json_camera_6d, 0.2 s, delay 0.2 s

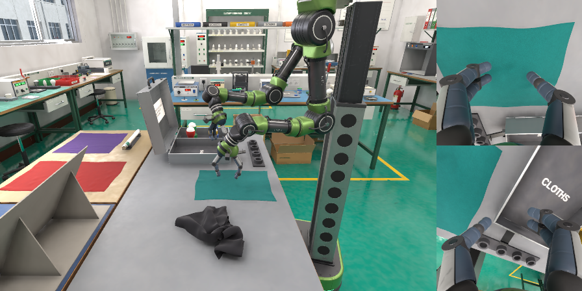R 2 -31 1355, 0 92 39, -58 -32 75, 61, tips 0 -40 145, 12 39 146, -12 38 146. L 40 121 1132, 0 92 38, -99 -5 13, 60, tips 0 39 146, 12 -38 147, -12 -38 147. Base. Camera 634, -1 -92 -39
{"right": {"position": [0.002, -0.031, 1.355], "rotation": [-0.812, 0.222, -0.541, -0.584, -0.315, 0.748], "gripper": 0.061, "thumb": [0.000, -0.040, 0.145], "index": [0.012, 0.039, 0.146], "middle": [-0.012, 0.038, 0.146]}, "left": {"position": [0.040, 0.121, 1.132], "rotation": [-0.142, 0.379, -0.915, -0.990, -0.050, 0.133], "gripper": 0.060, "thumb": [0.000, 0.039, 0.146], "index": [0.012, -0.038, 0.147], "middle": [-0.012, -0.038, 0.147]}, "base": [0.000, 0.000, 0.000]}

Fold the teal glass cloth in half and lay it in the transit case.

{"right": {"position": [0.052, 0.026, 1.322], "rotation": [-0.410, 0.231, -0.882, -0.899, -0.267, 0.347], "gripper": 0.062, "thumb": [0.000, -0.040, 0.145], "index": [0.012, 0.039, 0.146], "middle": [-0.012, 0.039, 0.146]}, "left": {"position": [0.040, 0.122, 1.132], "rotation": [-0.142, 0.379, -0.914, -0.990, -0.050, 0.133], "gripper": 0.060, "thumb": [0.000, 0.040, 0.146], "index": [0.012, -0.038, 0.146], "middle": [-0.012, -0.038, 0.146]}, "base": [0.000, 0.000, 0.000]}
